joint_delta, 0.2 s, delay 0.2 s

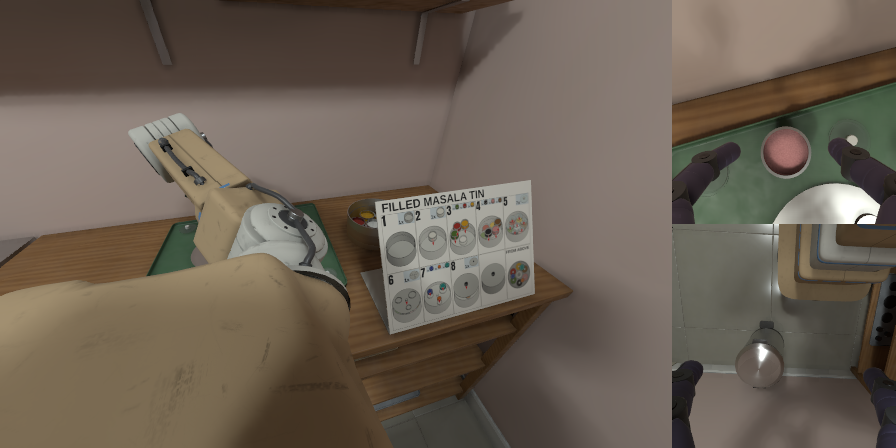R joints 116 34 -91 137 -84 23 104, 273 -212 125, 0 0 -100, 0 100 0, 126, tips 0 -74 146, 0 74 147. L joints 62 125 -142 39 8 48 -126, -197 871 104, 10 43 -90, 97 -23 0, 71, tips 0 44 146, 0 -44 147. Torso joints 476. Base. Head 75 35. Camera 43 87 502, 22 78 -58, 96 -27 0

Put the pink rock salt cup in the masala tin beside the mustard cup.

L606478444475453466444495t500496500i500504500 E499500
